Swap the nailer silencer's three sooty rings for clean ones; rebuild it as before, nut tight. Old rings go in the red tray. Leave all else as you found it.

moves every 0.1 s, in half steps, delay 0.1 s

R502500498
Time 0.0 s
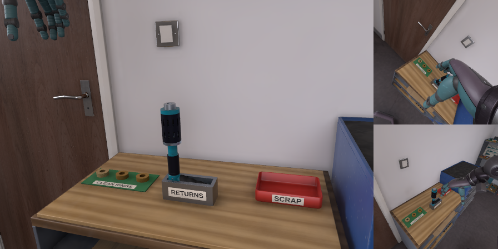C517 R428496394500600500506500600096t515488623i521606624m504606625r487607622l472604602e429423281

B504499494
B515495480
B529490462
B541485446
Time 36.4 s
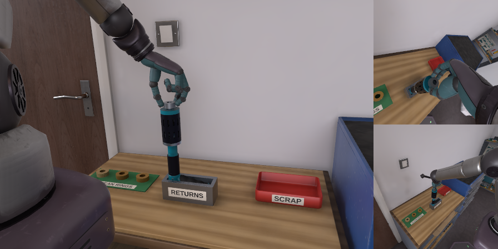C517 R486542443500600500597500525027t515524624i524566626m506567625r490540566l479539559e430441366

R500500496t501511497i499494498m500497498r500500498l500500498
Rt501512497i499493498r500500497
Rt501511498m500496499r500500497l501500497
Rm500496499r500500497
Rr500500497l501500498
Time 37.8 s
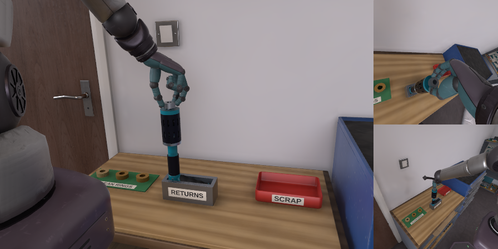C517 R486542443500600500585500553025t516527624i524565625m506567625r490541557l479541552e434437362

R500500496500408500500t500512497i499492498r500502499
R500498496502420500500t500514496i499491498m500494498e614484460
R500500496502426500500t500515496
R500500496502428500500e628504460
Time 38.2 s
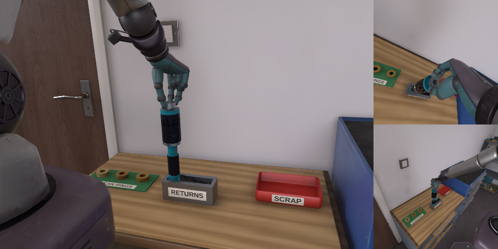C517 R486542443500600499548501588024t516527624i524565625m506567624r490543556l478542551e452432355

R500500496500428500500
R502500496500428500500e638524461
R500500496500426502500
R500500496500418502500e648556461
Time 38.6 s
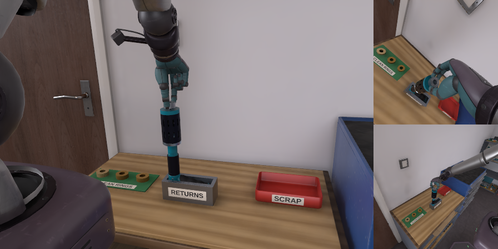C517 R486542443501600499510501600024t515527624i525565625m506567624r490543556l478542551e472433349

R500500496500396502500
R502498496502376504500
R504498496502362504500
R506498497502358504500
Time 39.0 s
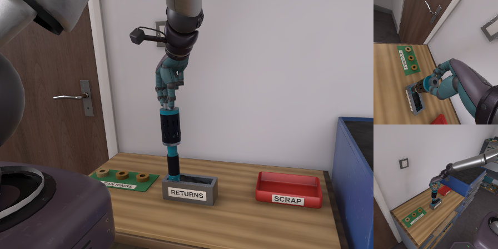C517 R486542443501600499453502588024t515527624i525565625m506567624r490543556l478542551e497445343

R504498496500356502500
R502498496500356502500
R502498496498356502500
R502500498498356502500
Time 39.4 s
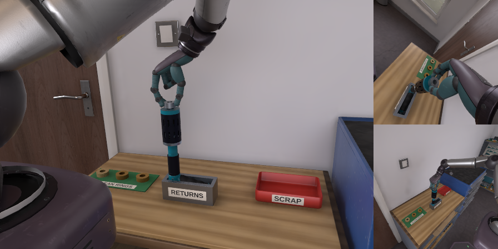C517 R487542443501600501402500517024t515527624i525565626m506567625r490543556l478542551e513470355

R500500498498354500500
R500500498496362500500
R498500498496378500500
R498496496496406500500
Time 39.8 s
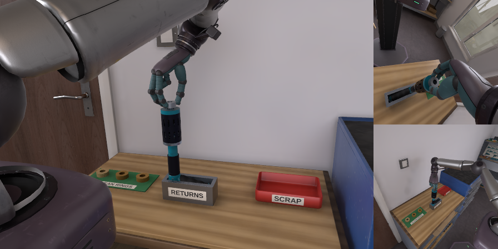C517 R487542443500600502413501450024t515527624i525565626m506567625r490543556l478542551e507479370

R498494496496442498500
R498490496
Rt501510497i498493498m500495498
Rt501509498
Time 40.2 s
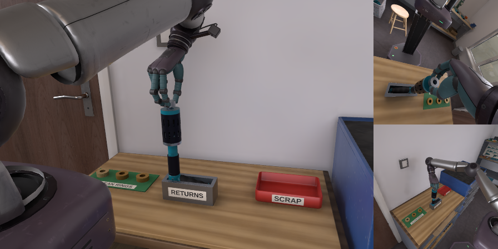C517 R487541443500600500435500424024t515527624i525565626m506567625r490543556l478542551e499481379

R500498496500500500500i498494499
Rm500496499
hold
hold
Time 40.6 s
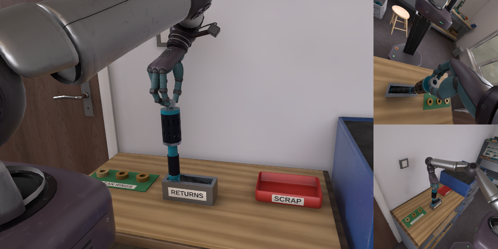C517 R487541443500600500435500424025t515526624i524565626m506567625r490543556l478542551e499481379

R496478496500516500500
R487460489500534500500
R464458473500554500500
R440476454500570500500
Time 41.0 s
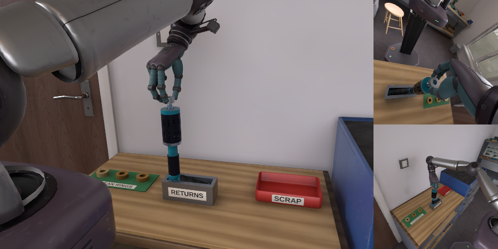C517 R486537442500600500427500432025t515526624i524565626m506567625r490543556l478542551e500480377

R423516443500584500500t501512497i499493497m500495498
R417554438500592502500t502513497i499492497
R425588443500596502500t502515496m500494498e549462402
R436608452500598502500e542476415
